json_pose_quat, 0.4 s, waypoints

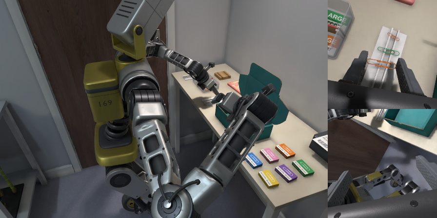R 317 -234 285, 14 78 -61, 69 -52 -51, 110. L 492 239 62, 59 13 -80, 20 -98 -1, 49. Base. Camera -12 -759 720, 17 80 -58, 97 -24 -4
{"right": {"position": [0.317, -0.234, 0.285], "rotation": [0.383, -0.843, -0.306, -0.220], "gripper": 0.110}, "left": {"position": [0.492, 0.239, 0.062], "rotation": [0.036, -0.944, -0.094, -0.315], "gripper": 0.049}, "base": [0.000, 0.000, 0.000]}

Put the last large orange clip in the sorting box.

{"right": {"position": [0.317, -0.233, 0.285]}, "left": {"position": [0.493, 0.322, 0.082], "rotation": [0.018, -0.966, -0.053, -0.252], "gripper": 0.046}}
